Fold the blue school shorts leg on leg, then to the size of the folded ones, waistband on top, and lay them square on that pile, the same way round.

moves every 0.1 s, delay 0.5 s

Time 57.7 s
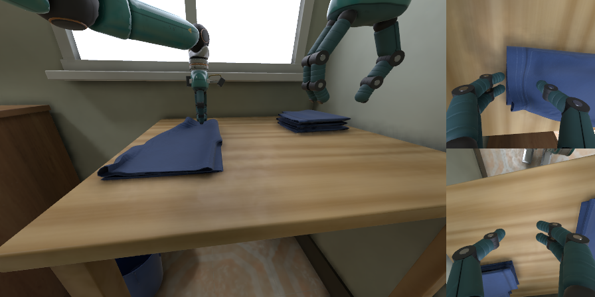C523 R544503315500600500400500500051t500465645i512534646m488534647e607446276 L477525382501600490513490401052t500535645i512466646m488466646e437467325 E513523

L500504500
L500504500
Li500499501m500499501
hold
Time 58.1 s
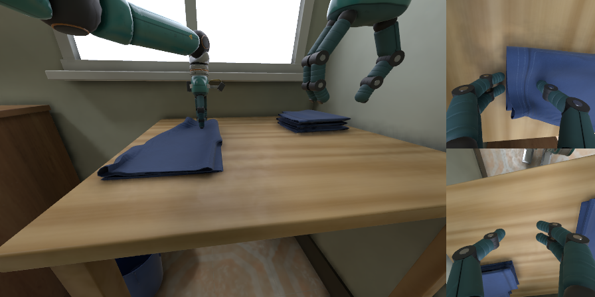C523 R544503315500600500400500500051t500465645i512534646m488534647e607446276 L477528382501599490513490401052t500535645i512466646m488466646e438469325 E513523

hold
L500504499t500498500i500501500m500501500
L501505498498501499500t500491498i500506499m500506499
L501505497t500480495i500515497m500515497
L501505495t500477493i500518496m500518496
Lt500473490i500522494m500523494
L500502497t500483494i500515496m500516496
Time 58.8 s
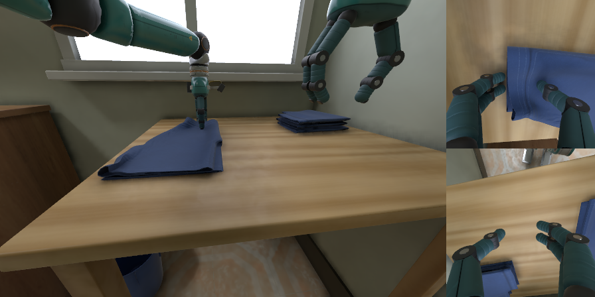C523 R544503315500600500400500500051t500465645i512534646m488534647e607446276 L477529383501600491513491401051t500535645i512467646m488467646e437469325 E513523

L500501497499500500500t500493499i500508499m500509499
L500501497t500500503i500502502m500504501
L500502497499500500500t500504504i500498502m500499502
L500502497t500510505i500494503m500495503
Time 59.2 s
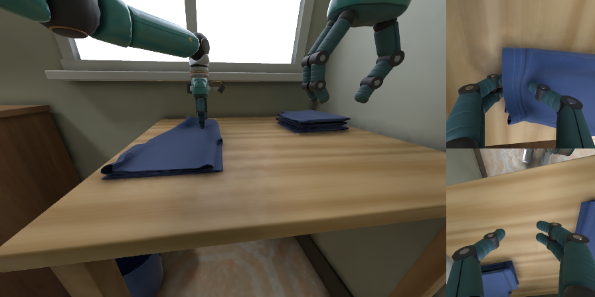C523 R544503315500600500400500500051t500465645i512534646m488534647e607446276 L478530381501599490512490401018t500516640i512481643m488481643e437470324 E513523

L500503497t500514505i500490503m500491503
L500503497499499500500t500511505i500493503m500493503
L500504497t500508504i500493503m500493503
L500505498499500500500t500504501i500495502m500495502
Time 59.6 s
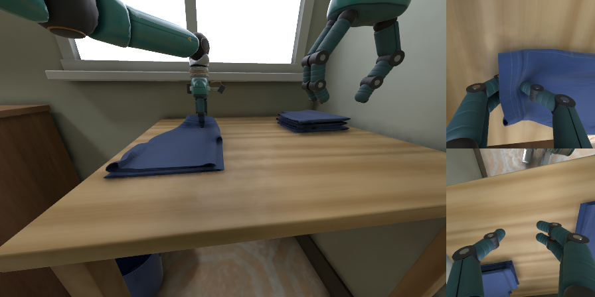C523 R544503315500600500400500500051t500465645i512534646m488534647e607446276 L478530380501599489512489401004t500508640i512488643m488487643e436470324 E513523

L500505498t500492498i500503500m500503500
L500506497t500484493i500510497m500510497
Lt500480492i500513496m500513496
Lt500487495i500510497m500510497
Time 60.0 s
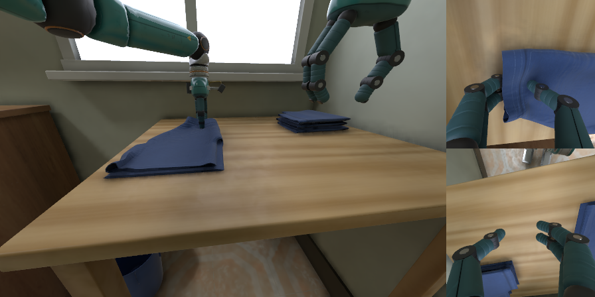C523 R544503315500600500400500500051t500465645i512534646m488534647e607446276 L478529379502599488512488401020t500520645i512483645m488483645e435470325 E513523

L500503499499500500500t500497500i500503500m500504500
Lt500501502i500500501m500501501
Lt500503502i500499501m500499501
Lt500503502i500498501m500499501
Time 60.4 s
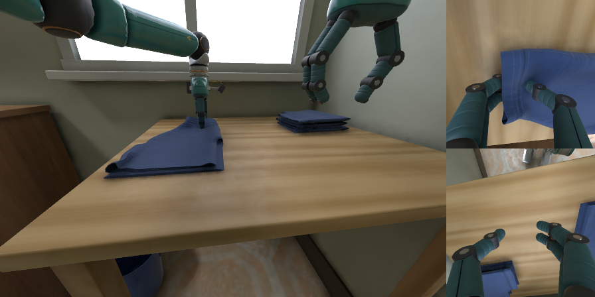C523 R544503315500600500400500500051t500465645i512534646m488534647e607446276 L478530379502599488512488401008t500512642i512488644m488487644e434470324 E513523

Lt500504503i500498502m500498502
Lt500504503i500497502
Lt500504502m500497502
Li500498501m500498501
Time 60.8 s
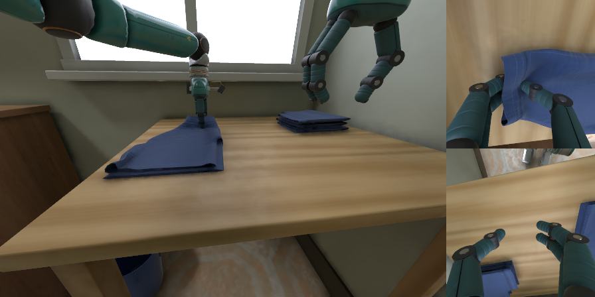C523 R544503315500600500400500500051t500465645i512534646m488534647e607446276 L478530378502599488512488402001t500508642i512490644m488490644e434470324 E513523

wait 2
Lt500503502m500498502
hold
Lt500495498i500504499m500504499
L500504500t500484492i500513495m500512495
Lt500474484i500521490m500521490
L500502500t500474484i500521490m500521490
Li500519490
Lt500475484i500519490m500519490
hold
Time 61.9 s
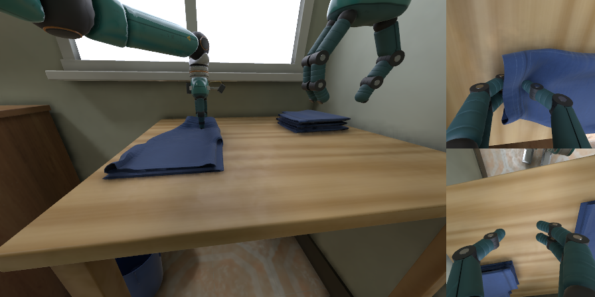C523 R544503315500600500400500500051t500465645i512534646m488534647e607446276 L478529379502599488512487402003t500510643i512491645m488491645e434470324 E513523

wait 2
L500500499
L500497498501500500500
L500493497502500500500t500475484
L501489496503500501500
L501485494504500501500m500520490
L501483493504500500500
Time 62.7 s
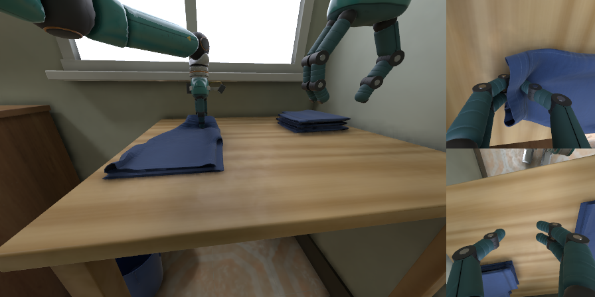C523 R544503315500600500400500500051t500465645i512534646m488534647e607446276 L478529378502599487512487402000t500508642i512494644m488494644e435470324 E513523

L501483493504500500500
L501483494504500500500
L501485494503500500500
L501488495502500500500
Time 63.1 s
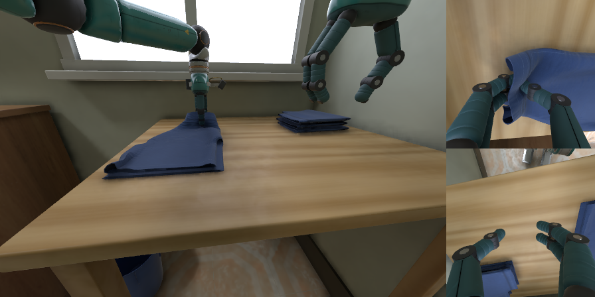C523 R544503315500600500400500500051t500465645i512534646m488534647e607446276 L478525376500600492512492401000t500507642i512494644m488494644e430467324 E513523

L500491497502500501500
L500493498
L500497498
hold
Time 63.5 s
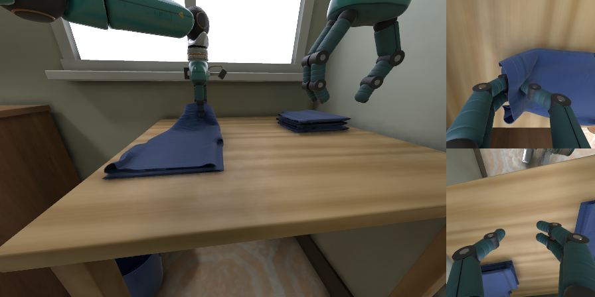C523 R544503315500600500400500500051t500465645i512534646m488534647e607446276 L478519374501600497512497401000t500507642i512494644m488494644e426465323 E513523

L500500500
hold
hold
hold
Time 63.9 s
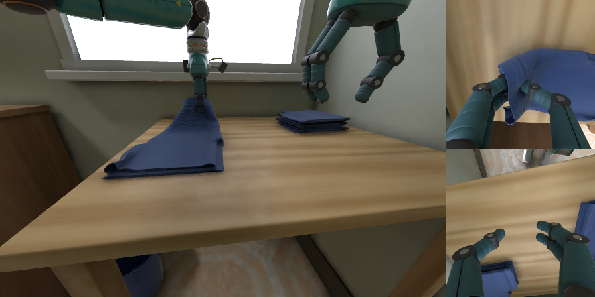C523 R544503315500600500400500500051t500465645i512534646m488534647e607446276 L478515373500600500512500401000t500507642i512494644m488494644e424462323 E513523

L501497497502500500500
L501494494
L500491493502500500500m500520489
L500490491503500500500
L502488488504500500500
L502486485504500500500
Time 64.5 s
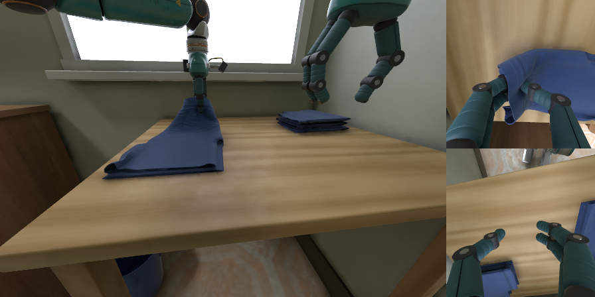C523 R544503315500600500400500500051t500465645i512534646m488534647e607446276 L478515373500600500512500401000t500507642i512494644m488494644e424462323 E513523

L502485482505500501500
L502485479506500501500
L503485475506500500500
L503486473506500500500
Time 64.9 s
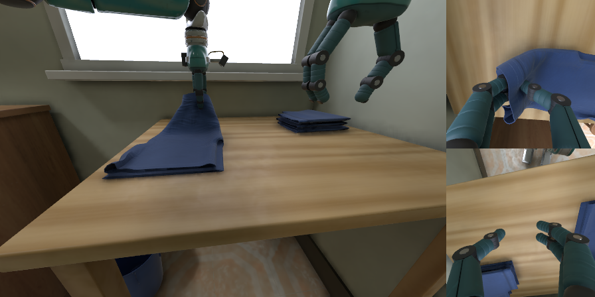C523 R544503315500600500400500500051t500465645i512534646m488534647e607446276 L479511369499600504512504401000t500507642i512494644m488494644e421461322 E513523

L503487472507500501500
L504488470507500501500
L504491471507500501500
L503495473507500501500
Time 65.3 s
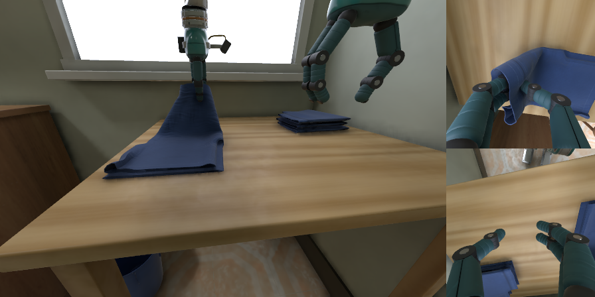C523 R544503315500600500400500500051t500465645i512534646m488534647e607446276 L480505361498599513512513402000t500507642i512494644m488494644e416457321 E513523

L502498477506500501500
L502499480505500501500
L502500484504500500500
L502500487503500500500
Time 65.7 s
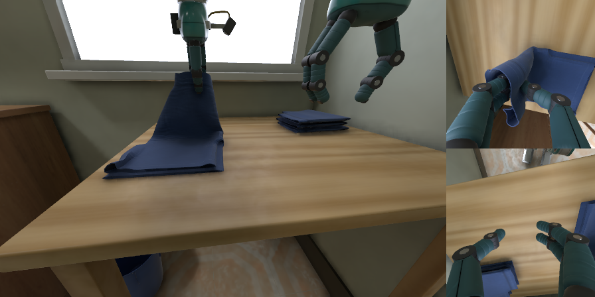C523 R544503315500600500400500500051t500465645i512534646m488534647e607446276 L481499349497597524512524404000t500507642i512494644m488494644e411454319 E513523

L501500490503500501500e502496501
L501500491i500520489e502495500
L501500495501500500500
hold
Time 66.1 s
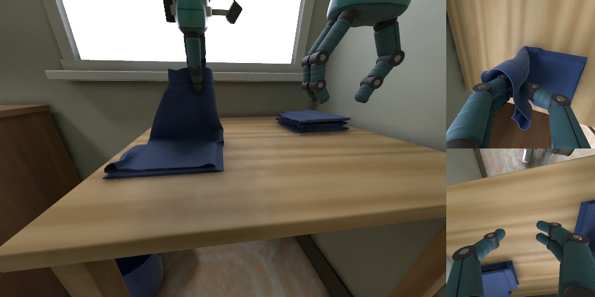C523 R544503315500600500400500500051t500465645i512534646m488534647e607446276 L482498339496594533512534407000t500507642i512494644m488494644e411452318 E513523

hold
hold
hold
hold
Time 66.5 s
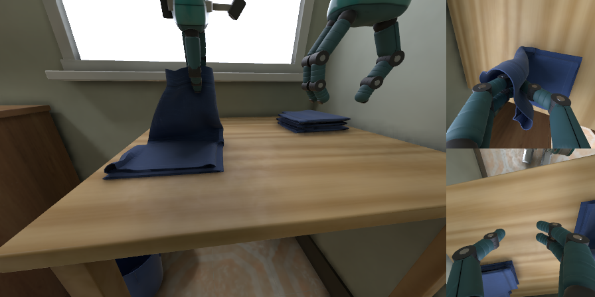C523 R544503315500600500400500500051t500465645i512534646m488534647e607446276 L483498335495593537511537408000t500507642i512494644m488494644e411451318 E513523

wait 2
R500499500 L500501499
R500496500e501505501
R500491500e501506502 L500501500e500495500
R501489500e500502501 Le500493498
R500486500e499498500 Le500493498
R500483500e498494499 L501501500e500490498
R500482500e498491498 Le500488497
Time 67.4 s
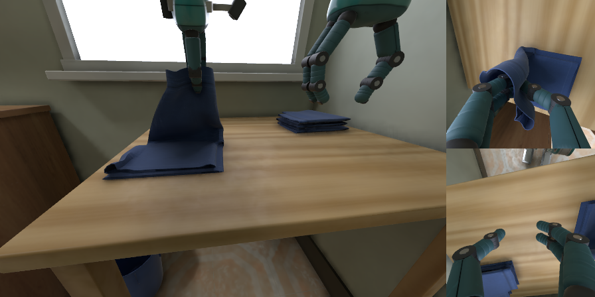C523 R544503315500600500400500500051t500465645i512534646m488534647e607446276 L483499335495593537512537408000t500507642i512494644m488494644e412451318 E513523

R500481500501500500500e497489498 Le499488496
R500478500e497485496 Le499485495
R500480500e496485496 L500502499e500486494
R500479500e495483495 Le500485493
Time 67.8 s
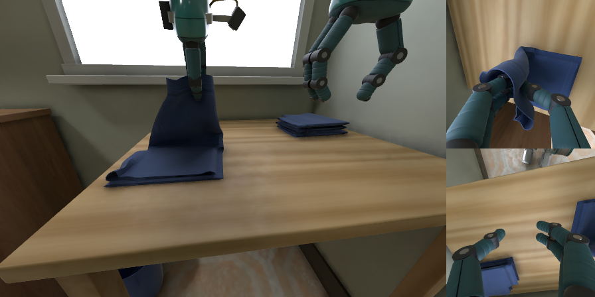C523 R544502314500600500400500500051t500465645i512534646m488534647e607451275 L483503335495593537511538408000t500507642i512494644m488494644e411453317 E513523

R500480500e495484494 Le500485493
R500482500e495486494 L500500499e501486492
R500484500e495488494 Le501487492
R499486500e494489494 L500499500e501488492
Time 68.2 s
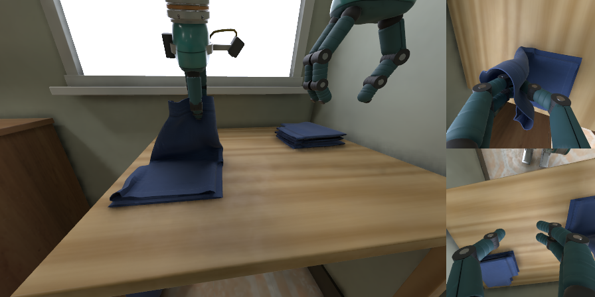C523 R544503313500600501400500500051t500465645i512534646m488534647e605455272 L483514333495593537512538408000t500507642i512494644m488494644e411457314 E513523

R500491500e495494495 L500500500e501490493
R500494500e496497497 L500499500e501492495
R500498500499500500500e497502499 L500499499e500496497
R500500500e497506501 L500498500e500498498
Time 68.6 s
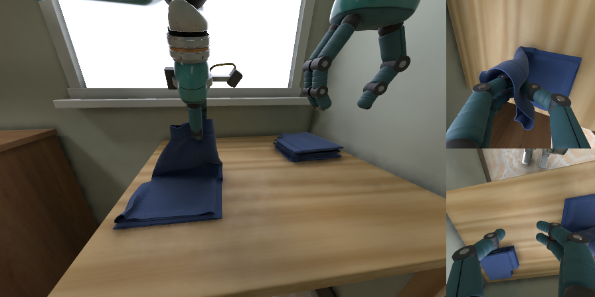C523 R543505312500600501400500500051t500465645i512534646m488534647e603460269 L482524332495593537511538408000t500507642i512494644m488494644e411462310 E513523

R500500500
hold
hold
hold
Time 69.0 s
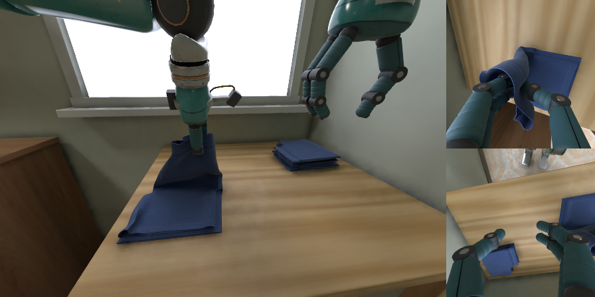C523 R543508311500600501400500500051t500465645i512534646m488534647e601465266 L482532331495593537512537408000t500507642i512494644m488494644e412465306 E513523

hold
hold
hold
hold
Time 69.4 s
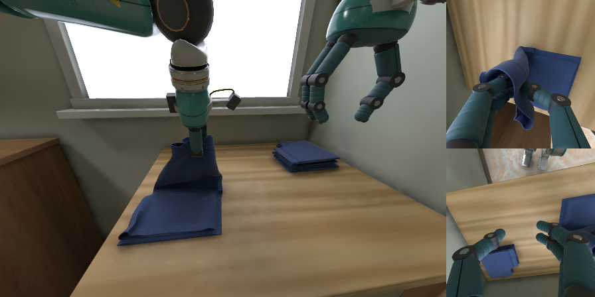C523 R543510311500600500400500500051t500465645i512534646m488534647e600467266 L482533331495593537511537408000t500507642i512494644m488494644e412465306 E513523

hold
hold
hold
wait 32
L501500498501500500500
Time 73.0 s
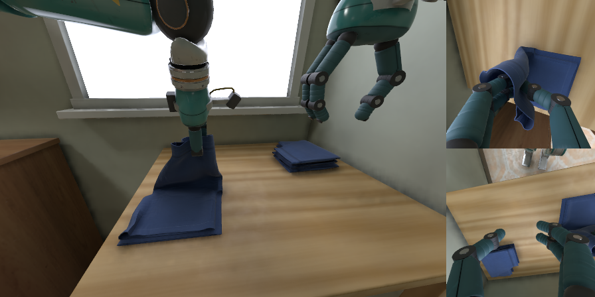C523 R543509311500600500400500500051t500465645i512534646m488534647e600467266 L482532331495593537512538408000t500507642i512494644m488494644e412465306 E513523

L501501495502500500500
L501501493503500500500
L501502491504500501500
L501503489505500501500
L502504487505500501500
L502505485506500501500
L502506484508500500500
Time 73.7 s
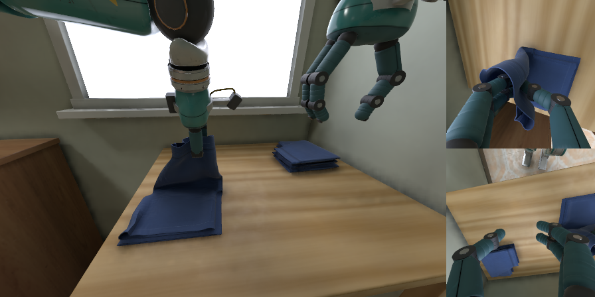C523 R543509311500600500400500500051t500465645i512534646m488534647e600467266 L482532330495592539512540409000t500507642i512494644m488494644e412465306 E513523

L502509482509500501500
L502511481509500501500
L502512481508500501500
L502514481508500501500
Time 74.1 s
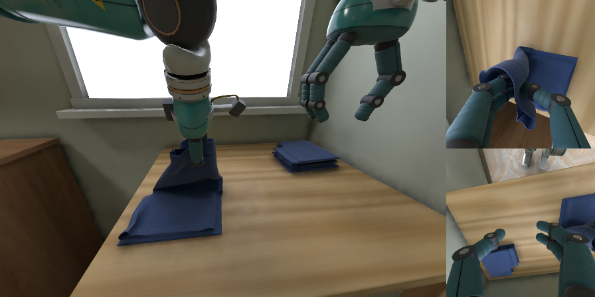C523 R543509311500600500400500500051t500465645i512534646m488534647e600467266 L483534325494589546511546412000t500506642i512494644m488494644e414467306 E513523

L502514483508500501500e523510503
L502513485507500501500e525503503
L502511487506500501500e524502502
L501511489505500501500e520504501
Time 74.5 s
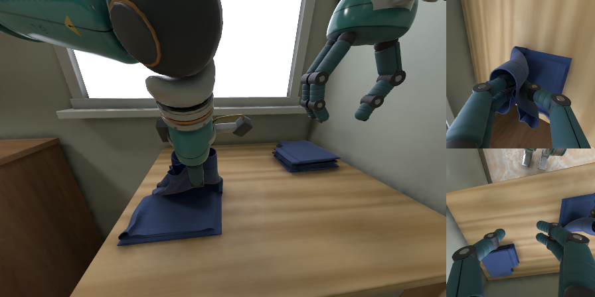C523 R543509311500600500400500500051t500465645i512534646m488534647e600467266 L484538318493582557510558419000t500506642i512494644m488494644e419471308 E513523

L501509492504500501500e517503500
L501507493503500500500e514501500
L500506495502500500500e512500500
L500506496e511500500
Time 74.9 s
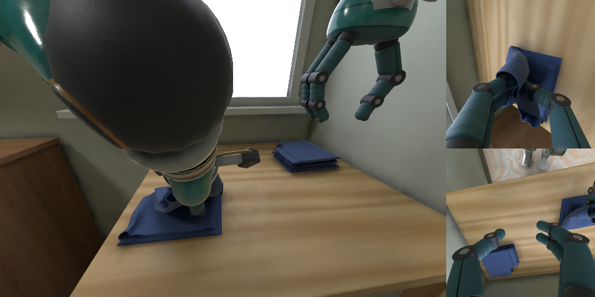C523 R543509311500600500400500500051t500465645i512534646m488534647e600467266 L485543311492574566509567426000t500506642i512494644m488494644e428476309 E513523

L500503498501500500500e507499500
L500500499
hold
hold
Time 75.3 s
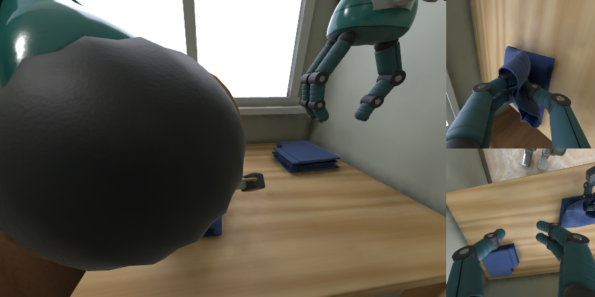C523 R543509311500600500400500500051t500465645i512534646m488534647e600467266 L485547308492570571508571430000t500506642i512494644m488494644e436477309 E513523

L500502499
L500503497499500500500e506497500
L500505495e509495500
L501506494498500500500e509496499
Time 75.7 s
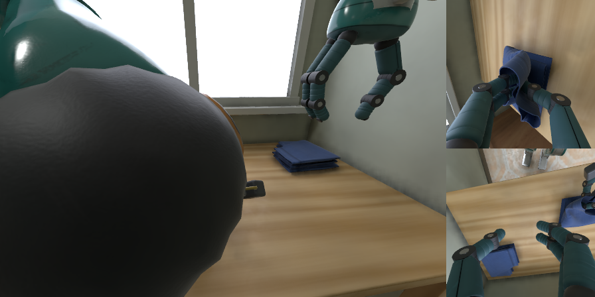C523 R543509311500600500400500500051t500465645i512534646m488534647e600467266 L485548307492569572508572431000t500506642i512494644m488494644e439477309 E513523

L501508492e509499499
L500510491497500500500e510501499
L501510490497500500500e510501499
L501509491498500500500e510501499
L501508492498500500500e510500498
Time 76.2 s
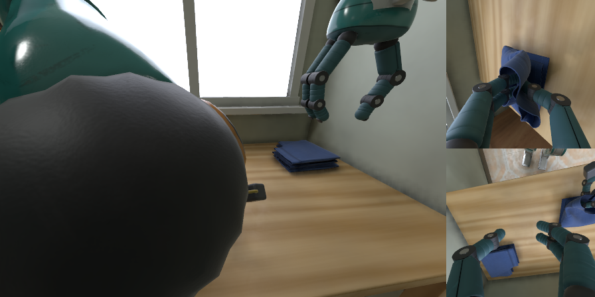C523 R543509311500600500400500500051t500465645i512534646m488534647e600467266 L485549306492570571508572431000t500506642i512494644m488494644e441476309 E513523

L500508492498500500500e509500499
L500505495498499500500e508497499
L500504496t500476485i500519490e507496499
L500501498499500500500t500483491i500513494m500513494e504496500
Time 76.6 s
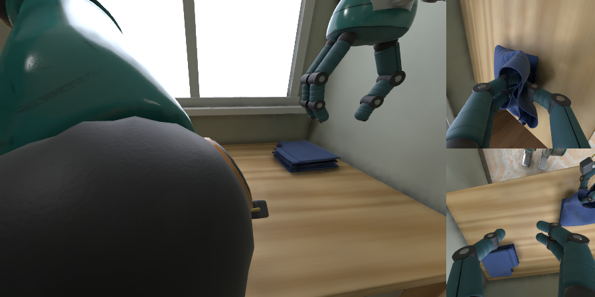C523 R543509311500600500400500500051t500465645i512534646m488534647e600467266 L486553302492572569508569428000t500506642i512494644m488494644e445476309 E513523

L500499498499500500500t500498499i500500499m500500499
L500499498498500500500t500511503i500490502m500490502
L500498499498500499500t500511503i500490502
L500499498498500499500t500516503i500486502m500486502
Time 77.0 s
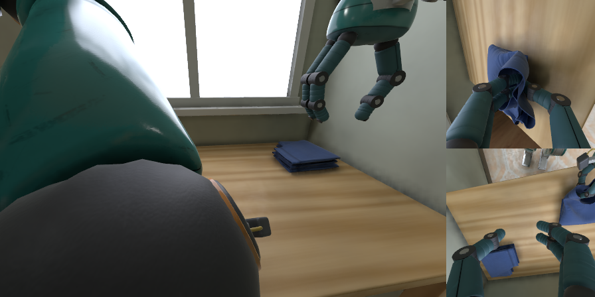C523 R543509311500600500400500500051t500465645i512534646m488534647e600467266 L486556299492574567509567427000t500506642i512494644m488494644e449475308 E513523

L500499498498500500500t500508501i500493501m500493501
L500499499498500500500t500507501i500493501m500493501
L501498499498500500500t500503500i500496500m500496500
L501498498498500500500t500504500i500495500m500495500
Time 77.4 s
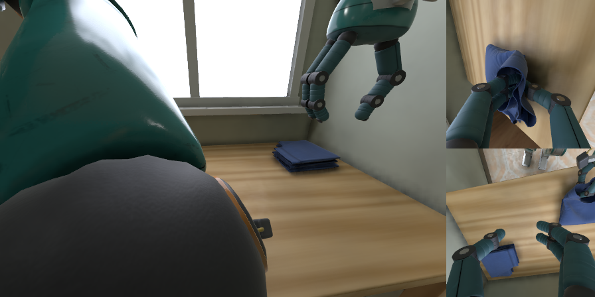C523 R543509311500600500400500500051t500465645i512534646m488534647e600467266 L486556298492575565509566425000t500508643i512491645m488491645e450474308 E513523

hold
L500499499499500500500
L500500500
hold
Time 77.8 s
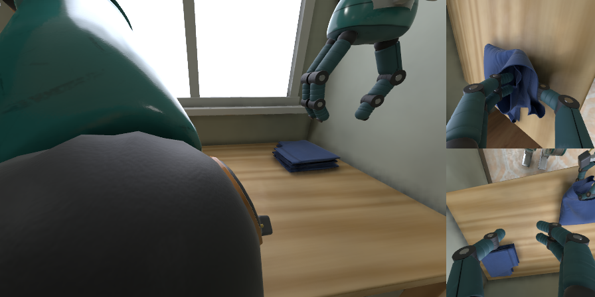C523 R543509311500600500400500500051t500465645i512534646m488534647e600467266 L486556297492577563510563423027t500523646i512479647m488479647e448473309 E513523

hold
hold
hold
hold
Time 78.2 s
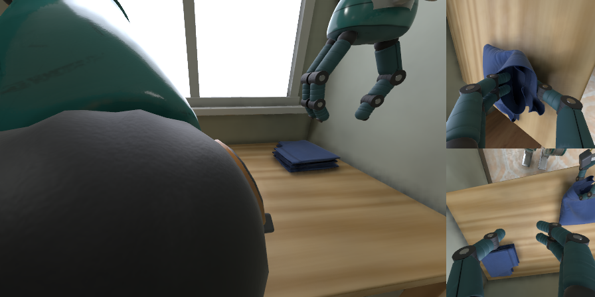C523 R543509311500600500400500500051t500465645i512534646m488534647e600467266 L486555297492579561510562422034t500526646i512475647m488475647e448472309 E513523

L500499497497500499500t500501500
L500498494495500499500i500499500m500499500
L501497494494500499500t500501500
L502496493493501499500t500501500i500498500m500498500
L501496493493500499500
L501496494493500499500t500501500
L501496494493500500500t500501500
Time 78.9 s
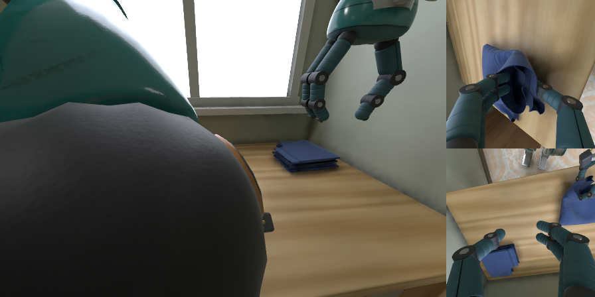C523 R543509311500600500400500500051t500465645i512534646m488534647e600467266 L486556296493580560510560421035t500526646i512475647m488475647e447472309 E513523

L500495494494500500500t500502500i500499500m500499500
L501495493494500499500
L501495493493500499500i500498500m500498500
L501495493493500499500
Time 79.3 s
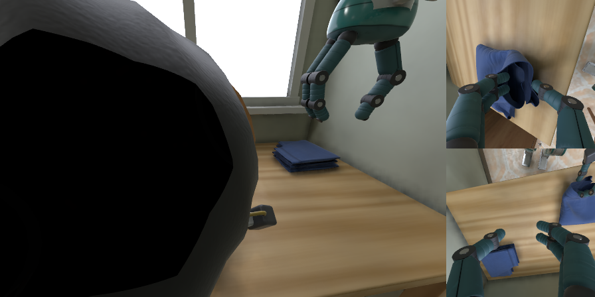C523 R543509311500600500400500500051t500465645i512534646m488534647e600467266 L487554293494585552511552415037t500527646i512473647m488473647e444470309 E513523

L500494494493500499500t500501500
L500494494494500499500
L501494494494500499500t500501500i500499500m500499500
L501494494493500500500t500501500
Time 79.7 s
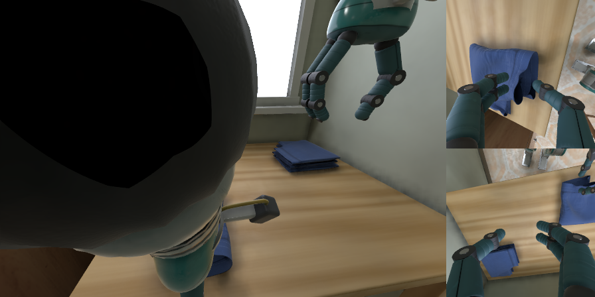C523 R543509311500600500400500500051t500465645i512534646m488534647e600467266 L487552290495591542511542410040t500529646i512472647m488472647e439467310 E513523

L501494494493500500500
hold
L500499499
hold
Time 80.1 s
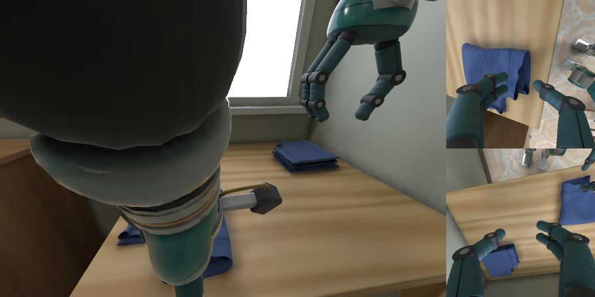C523 R543509311500600500400500500051t500465645i512534646m488534647e600467266 L487550287496594534512534407042t500530646i512471647m488471647e437465310 E513523

hold
R499500500500501500500 L499497500499499499500
R499501500500503500500e500493499 L498494501498497499500
R499501500500504500500e500490499 L498492501498496499500
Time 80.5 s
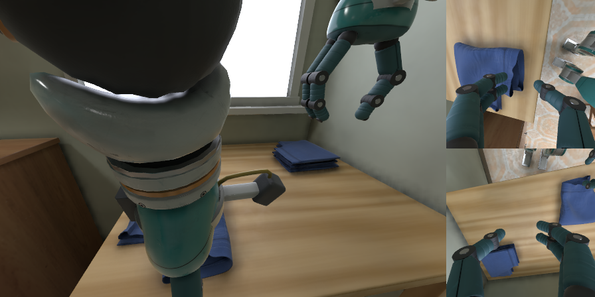C523 R543509311500600500400500500051t500465645i512534646m488534647e600467266 L488548285497597526512526404043t500531646i512471647m488471647e434463310 E513523

R499500500500505500500e500492499 L498491502498496499500
R498502500499506500500e500497501 L497490502498495499500
R498501501500507500500t500499500 L496487503497494499500
R498501501500508500500 L495486504496493499500
R497500500500509500500 L495484507496492498500
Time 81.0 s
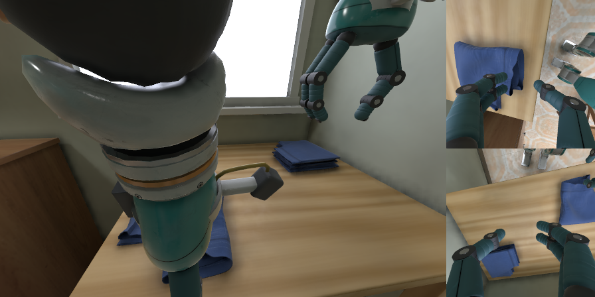C523 R543510311500600500400500502051t500465645i512534646m488534647e600466266 L487547285497597524514525404044t500531646i512470647m488470647e432462309 E513523

R497502500500510500500 L493484508496490498500
R497503500500511500500i500501500m500501500 L492482509496489498500
R497502500500512501500 L491482510495489498500
R496502500500513501500 L490482512495488498500
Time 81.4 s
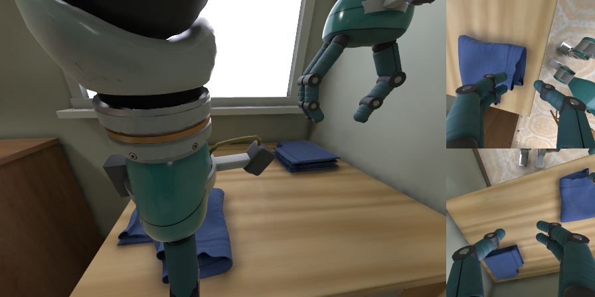C523 R542510311500600500401500511052t500465645i512534646m488534647e600464267 L486542285497598521522521405044t500531646i512470647m488470647e428459309 E513523

R495502501500513500500 L489482515497485498500e476486490
R495502501500514500500t500499500m500501500 L488483517498484498500
R496502501500514500500 L486483520498484499500
R497504500500514500500 L485484523498484500500
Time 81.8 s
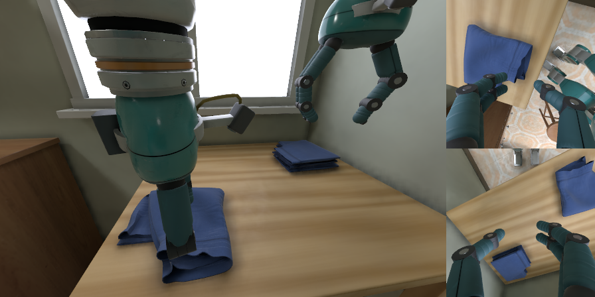C523 R541510311500600500403500525052t500465645i512534646m488534647e599464267 L483535288497599514536514408044t500531646i512470647m488470647e419454307 E513523

R496503500500514500500 L486485525498485499500
R496502500500513500500i500501500 L486486526498485499500
R496502501500512500500 L485488527498486499500
R496502501500512500500 L486489526498487499500
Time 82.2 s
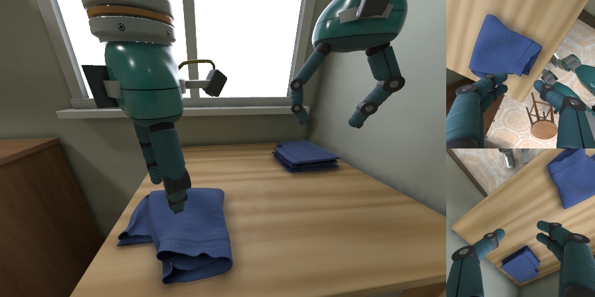C523 R539512312500600500412500547053t500464645i512535646m488535647e598465268 L478527295499600508557507418044t500531646i512470647m488470647e406448301 E513523

R497502500500511500500 L487491525499489500500
R498501500500509500500 L488493524499490500500
R498501500500507500500 L489494521499491500500
R498501500500507500500t500499500m500501500 L490495518499492500500
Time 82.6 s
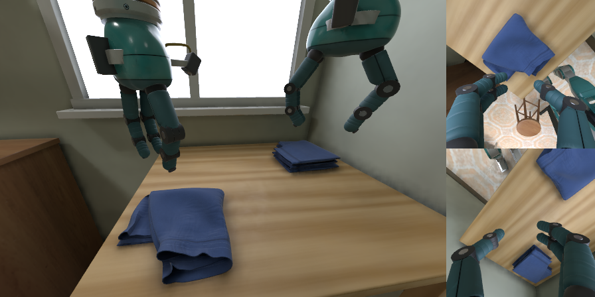C523 R537513312500600500421500562054t500464645i512535646m488535647e597465269 L472521304499600505573504431044t500531646i512470647m488470647e400446298 E513523

R498501500500506500500 L492496516499493500500e498497498
R498501500500505500500 L493497514500494500500e498497498
R499501500500504500500 L494497513500495500500e497498498
R499500500500504500500 L495498511500496499500
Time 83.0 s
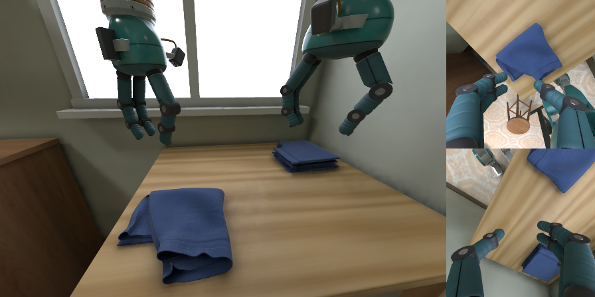C523 R536513312500600500432500574054t500464645i512535646m488535647e596466269 L466516315499600502583502445044t500531646i512470647m488470647e396446295 E513523

L497499506
L499499502500499500500
L500500500
hold
